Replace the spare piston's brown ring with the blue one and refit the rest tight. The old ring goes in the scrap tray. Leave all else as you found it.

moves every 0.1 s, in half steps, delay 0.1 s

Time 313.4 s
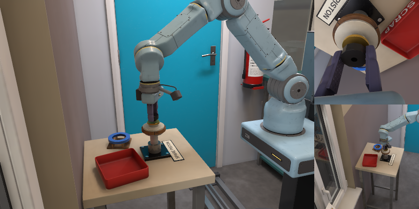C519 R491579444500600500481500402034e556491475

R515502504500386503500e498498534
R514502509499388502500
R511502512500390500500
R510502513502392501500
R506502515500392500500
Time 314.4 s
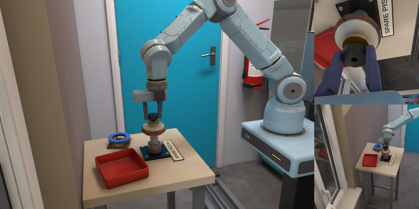C519 R496579449500600500595500531034e553492493

R490494512500402500500
R492494506500432500500
R496498502500470500500
hold
hold
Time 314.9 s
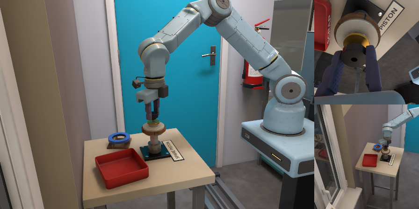C519 R494578451500600500553500585034e550495499

R500496500
R504488501500506500500
R520476501500526500500
R538470501500548500500
R551484501500566500500
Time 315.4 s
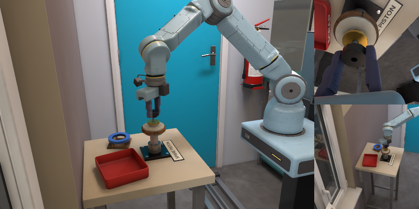C519 R496576452500600500560500580034e553493499

R556508502498576499500
R551524501498580499500
R543532502500580500500
R536538501501582498500
R530542501501582498500e505496481
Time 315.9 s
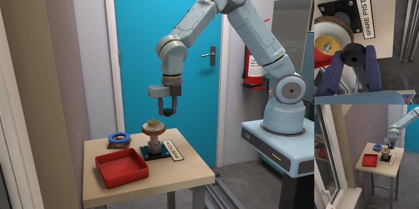C519 R509578452500600500597500523034e563485495

R526544500500582500500
R521546499500582500500
R516548500500582500500
R513554500500582500500
R512560502500582500500
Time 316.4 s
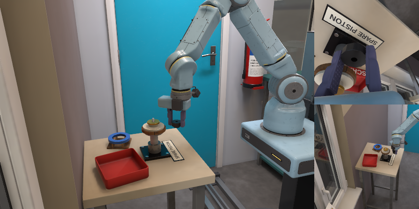C519 R516590452500600500585500448034e563485488

R508562499500578500500
R506560499500566500500
R503552500500550500500
R502538501500528500500
R500526500
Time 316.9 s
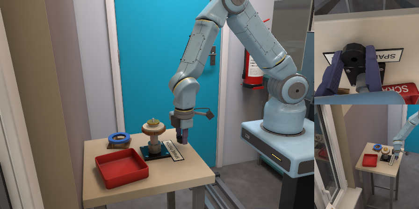C519 R518606452500600500536500407034e557490479

R500514500
R500508500
hold
hold
R501502498500500500510
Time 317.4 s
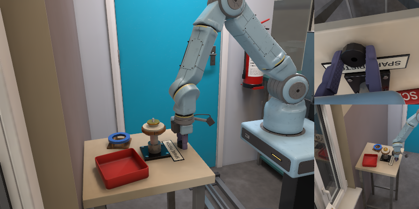C519 R518610452500600500532500405034e555492477

R503498497500500500509
R503478497
R498454499500500500507
R490438497
R479430491
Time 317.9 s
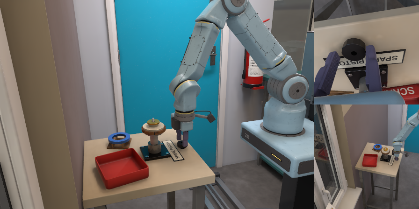C519 R518605452500600500532500405043e558489478

R465428486
R453428482
R443432479e496502507
R438438478
R440452479
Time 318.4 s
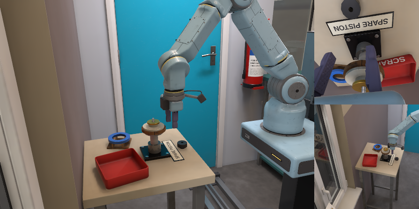C519 R507586448500600500532500405050e562485481

R445466478
R456486482
R469504487
R484516494
R494520498
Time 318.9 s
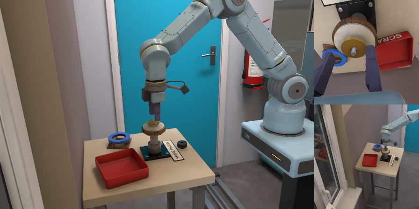C519 R494579443500600500532500405050e556490478

R498518499
R500512500500500500496
R500506503
hold
hold
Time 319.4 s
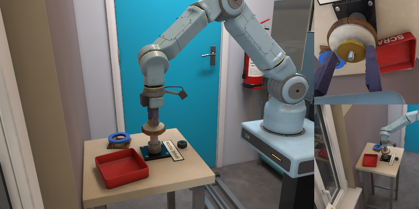C519 R493583443500600500532500405046e554492478

R499500502500500500487
hold
hold
hold
hold
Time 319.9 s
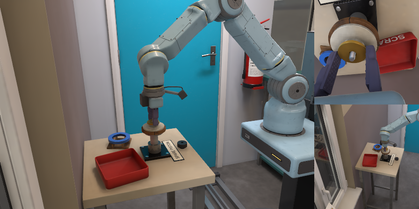C519 R493583443500600500532500405041e554492478

R500500500500500500490
hold
hold
R500480500
R503462500
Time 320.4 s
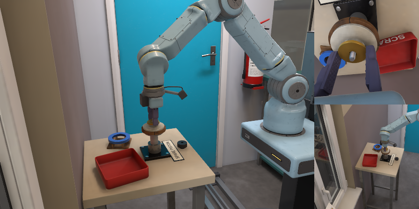C519 R493583443500600500532500405041e554492478

R515460491
R528476482
R547506468
R563532458
R568552455
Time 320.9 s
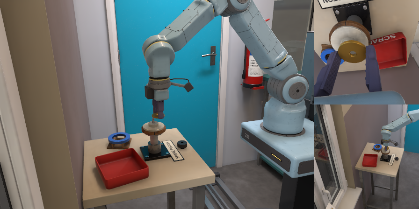C519 R499577439500600500532500405041e560488477

R567560457
R563568461
R559570463
R549570468
R541570472
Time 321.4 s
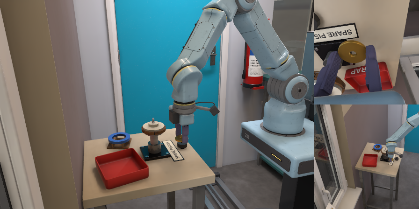C519 R517594428500600500532500405041e561489468

R528562482
R519552490
R508536496
R501524498
R499514502
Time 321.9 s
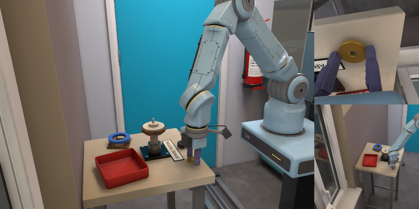C519 R524609423500600500532500405041e557494460

R500508500
R500504500
hold
hold
R501500498500500500510
R501500496500500500508
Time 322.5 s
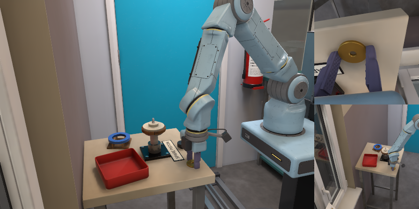C519 R524611423500600500532500405041e556496460

R500492497
R500480500
R493460505
R483442512e515474536
R467426522
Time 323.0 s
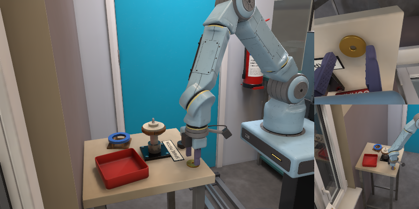C519 R523607423500600500532500405049e558493461

R453418532
R445420535
R439424540500498500493
R435430545
R431438546
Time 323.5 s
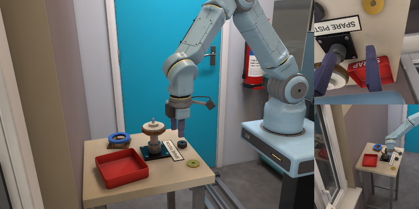C519 R511586431500600500532500405046e562487472

R431462546
R436488543
R457516530
R479536513
R492536504
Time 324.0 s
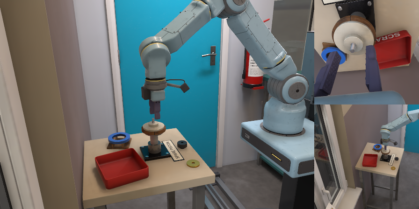C519 R494578443500600500532500405042e557490478

R497526500
R500516500
R500514500500500500496
R500508503
hold
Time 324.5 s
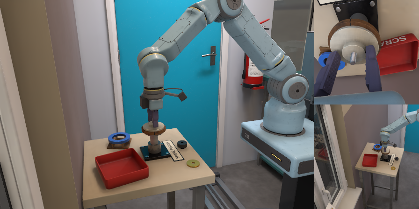C519 R493585443500600500532500405039e554493478

hold
R499500502500500500487
hold
R499500502
hold
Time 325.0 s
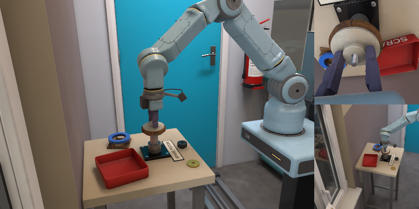C519 R493585444500600500532500405033e554493478

hold
hold
R500486500
R500472500
R502460501
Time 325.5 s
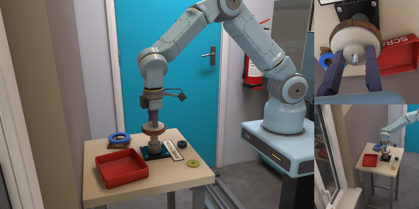C519 R493584444500600500532500405033e554492478

R500454503
R496454520
R493464543
R491488568
R489516582
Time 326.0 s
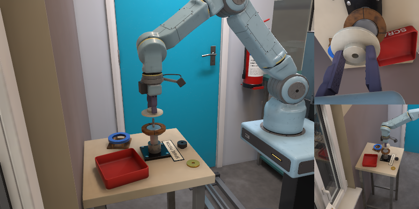C519 R492573449500600500532500405033e558488481

R488542581
R490562572e478516539
R493578556e470524533
R494586542
R497586526
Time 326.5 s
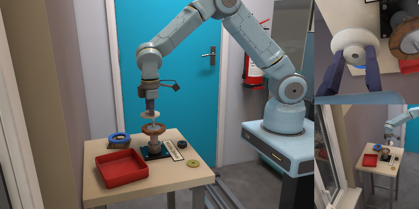C519 R490585468500600500532500405033e554491491

R499582517
R498568512
R499554504
R500538500
R500526500
